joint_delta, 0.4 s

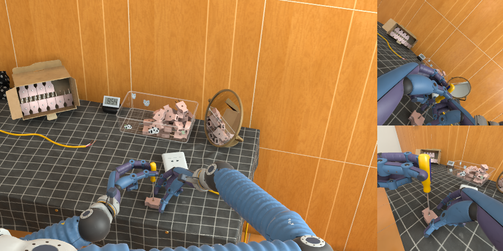R joints 79 66 -93 100 127 -33 -12, 676 -294 627, -31 56 -77, 88 47 -1, 37, tips 15 4 144, 15 78 142, 6 35 80, -9 31 70. L joints 32 2 -60 106 -53 -59 151, 664 -269 747, 67 -74 -1, -74 -67 -3, 13, tips 17 -27 145, 24 -55 142, 7 -54 142, -9 -29 61. Torso joints 216. Camera -521 -616 1936, 76 15 -64, 22 -97 3

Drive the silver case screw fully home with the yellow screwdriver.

R500500500500500500500499t500500500i500500500m500500501r500500500 L499500500499498501502487t502470497i497515494m498514493r500500500
